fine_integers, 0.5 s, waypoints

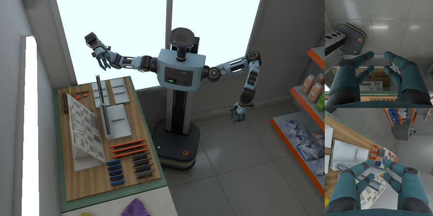R 236 -460 360, 54 66 -51, 29 42 86, 19, tips 18 -18 131, 19 18 131, -19 18 131, -19 -18 131. L 297 426 154, 6 -12 -99, 87 49 0, 21, tips 19 18 131, 19 -18 131, -19 -18 131, -19 19 131. Base. Camera 1660 227 1611, -67 -14 -73, -23 97 2
23606,-46047,35995,7762,23372,13048,1941,1849,-1799,13120,1857,1761,13113,-1857,1812,13107,-1857,-1768,13131,29693,42612,15449,15244,26112,-1056,2055,1873,1850,13080,1857,-1826,13071,-1857,-1805,13124,-1857,1853,13108,0,0,0

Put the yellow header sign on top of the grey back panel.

27711,-57724,29411,16646,21769,11224,1939,1850,-1813,13125,1857,1785,13120,-1857,1832,13114,-1857,-1774,13158,29698,42607,15440,15245,26114,-1066,2056,1874,1845,13083,1857,-1805,13063,-1857,-1801,13129,-1857,1846,13112,-3,-28,6
